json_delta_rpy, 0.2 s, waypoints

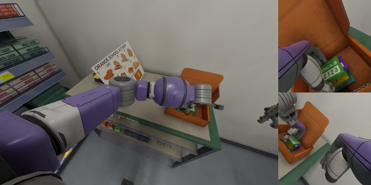R 416 -329 1088, 19 7 -98, 92 33 21, 0, tips 21 44 80, 17 48 125, 6 43 75, -10 40 66. L 526 -129 942, 0 0 -100, -100 7 0, 59, tips 15 -4 124, 21 -78 125, 4 -79 126, -12 -74 121. Base. Head 20 46. Camera 123 28 1392, 65 24 -72, 34 -94 0

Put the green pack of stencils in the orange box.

{"right": {"position": {"x": 0.0, "y": 0.3, "z": 0.4}, "rotation": {"roll": -0.1, "pitch": -0.1, "yaw": 0.3}, "grip": 0.01, "thumb": {"thumb_x": 0.0, "thumb_y": 0.1, "thumb_z": 0.0}, "index": {"index_x": -0.1, "index_y": -0.8, "index_z": 0.1}, "middle": {"middle_x": 0.0, "middle_y": 0.0, "middle_z": -0.1}, "ring": {"ring_x": 0.0, "ring_y": 0.0, "ring_z": -0.1}}, "left": {"position": {"x": -0.5, "y": 1.2, "z": -1.4}, "rotation": {"roll": -0.2, "pitch": 0.3, "yaw": -0.4}, "grip": 0.69, "thumb": {"thumb_x": 0.1, "thumb_y": -3.3, "thumb_z": 0.0}, "index": {"index_x": 0.0, "index_y": -8.5, "index_z": 1.1}, "middle": {"middle_x": 0.0, "middle_y": -8.6, "middle_z": -1.1}, "ring": {"ring_x": -0.1, "ring_y": -13.5, "ring_z": 0.3}}, "base": {"forward": 0.1, "left": 0.3, "turn_left": 0.0}}
